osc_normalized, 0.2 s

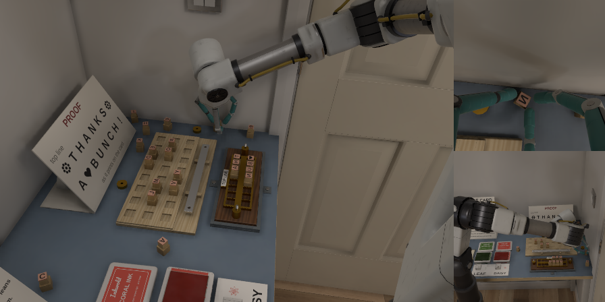R 558 -526 32, 9 -42 -90, -100 0 -10, 23, tips 0 -26 199, 12 6 200, -12 7 199. Base. Camera 117 277 691, 35 -68 -64, -87 -49 5

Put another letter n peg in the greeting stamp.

[0.000, 0.000, 0.000, 0.000, 0.000, 0.000, 0.90, 0.000, 0.056, 0.000, -0.037, -0.018, 0.000, 0.037, -0.023, -0.005, 0.000, 0.000, 0.000]
